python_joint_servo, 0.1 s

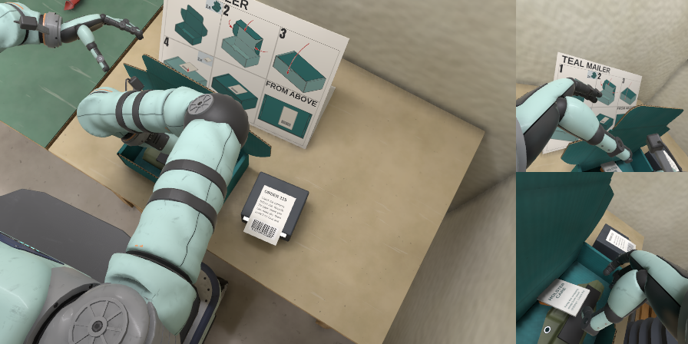R joints 80 10 -106 86 111 -114 -123, 373 -45 135, 27 3 -96, -10 -99 -6, 40, tips 13 4 97, 13 75 98, 5 37 59. L joints 23 45 -32 99 109 -38 39, 463 102 278, -17 -93 -32, -99 15 8, 81, tips 13 10 103, 18 -89 104, 3 -89 105. Torso joints 408. Camera 105 -354 1050, 30 13 -95, 42 -91 1
right.servo_j([1.396, 0.183, -1.856, 1.506, 1.939, -1.996, -2.139])
right.gripper.move(0.040)
right.move_thumb(0.013, 0.004, 0.097)
right.move_index(0.013, 0.075, 0.098)
right.move_middle(0.005, 0.037, 0.059)
left.servo_j([0.401, 0.781, -0.557, 1.727, 1.903, -0.668, 0.684])
left.gripper.move(0.081)
left.move_thumb(0.013, 0.010, 0.103)
left.move_index(0.018, -0.089, 0.104)
left.move_middle(0.003, -0.089, 0.105)
torso.move(0.408)

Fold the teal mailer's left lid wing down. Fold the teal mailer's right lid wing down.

right.servo_j([1.428, 0.193, -1.850, 1.534, 1.981, -2.012, -2.124])
right.move_index(0.013, 0.076, 0.098)
right.move_middle(0.005, 0.037, 0.062)
left.servo_j([0.401, 0.781, -0.558, 1.727, 1.902, -0.668, 0.685])
